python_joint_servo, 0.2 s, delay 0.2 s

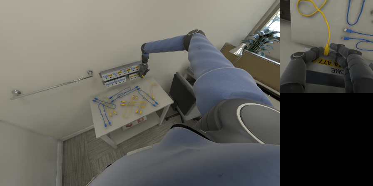R joints 87 43 -115 68 -59 7 16, 913 -483 134, 8 3 -100, -20 98 2, 16, tips 0 -19 176, 15 19 178, -15 20 179. Torso joints 881. Base. Head -27 51. Camera 126 -43 910, 56 -28 -78, -45 -89 0
arm.servo_j([1.526, 0.755, -2.001, 1.179, -1.038, 0.127, 0.275])
arm.gripper.move(0.016)
arm.move_thumb(0.000, -0.019, 0.176)
arm.move_index(0.015, 0.019, 0.178)
arm.move_middle(-0.015, 0.020, 0.179)
torso.move(0.881)
base.move(0.000, 0.000, 0.000)
head.move(-0.470, 0.889)

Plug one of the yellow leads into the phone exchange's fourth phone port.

arm.servo_j([1.553, 0.814, -2.046, 1.319, -0.963, 0.022, 0.123])
arm.gripper.move(0.015)
arm.move_middle(-0.015, 0.019, 0.179)
